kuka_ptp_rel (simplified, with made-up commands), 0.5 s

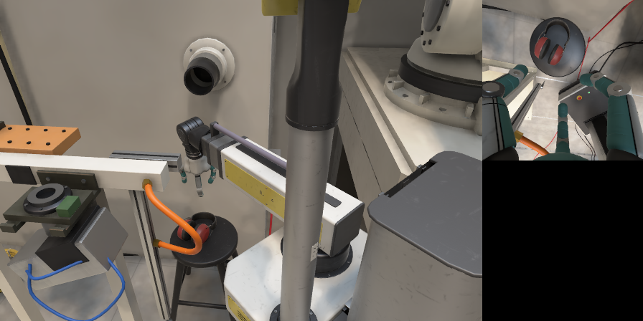R joints -2 45 16 -5 -83 155, 580 20 777, 12 -12 -99, -89 -46 -5, 81, tips 0 -67 147, 34 20 146, -34 20 146. Torso joints 536. Camera -269 490 1495, 67 -51 -54, -62 -79 -1

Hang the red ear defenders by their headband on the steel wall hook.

PTP_REL {A1 -0.19, A2 0.3, A3 0.3, A4 -0.06, A5 -0.01, A6 0.19}
SET_torso({t1 -50.0})
